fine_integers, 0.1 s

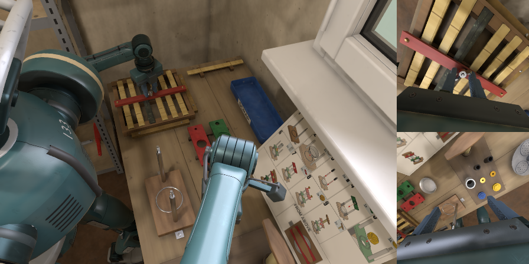R 416 -18 272, 0 0 -100, 0 -100 0, 110. L 171 533 62, 0 1 -100, 77 64 1, 29. Base. Camera 364 -245 845, 0 60 -80, 100 2 1
41602,-1793,27198,31415,-4,-8,11000,17092,53326,6217,-13272,-28453,-213,2908,0,0,0

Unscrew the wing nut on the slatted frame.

41613,-1794,27212,31416,-5,-3,11000,17092,53334,6217,-7075,-30633,-123,2886,-4,1,1
